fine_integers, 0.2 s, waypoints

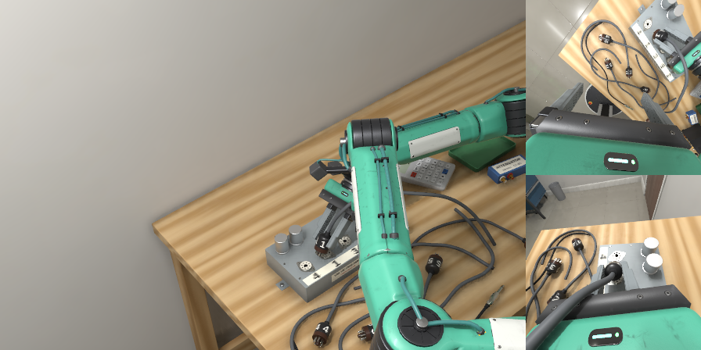R 707 -121 99, 37 69 -62, 88 -47 0, 31. L 578 16 294, 0 0 -100, 0 -100 0, 110. Camera 392 940 1262, 29 -70 -66, -95 -30 -10
70737,-12097,9880,-21261,-12745,-10380,3073,57752,1626,29373,-31394,-10,37,11000

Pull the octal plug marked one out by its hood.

70663,-12164,9747,-21201,-12747,-10366,17,57769,1603,29389,-31398,-4,20,11000
